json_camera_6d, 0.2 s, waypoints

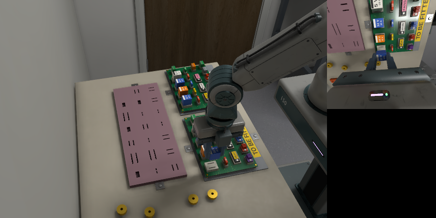R 131 110 812, 1 70 71, 98 -17 15, 27. Base. Camera 730, 0 -70 -71
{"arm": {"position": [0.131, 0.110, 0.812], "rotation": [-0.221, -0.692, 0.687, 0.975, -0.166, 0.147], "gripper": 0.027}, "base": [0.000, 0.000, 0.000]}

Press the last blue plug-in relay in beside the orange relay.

{"arm": {"position": [0.130, 0.110, 0.812], "rotation": [-0.222, -0.691, 0.688, 0.975, -0.166, 0.147], "gripper": 0.000}, "base": [0.000, 0.000, 0.000]}
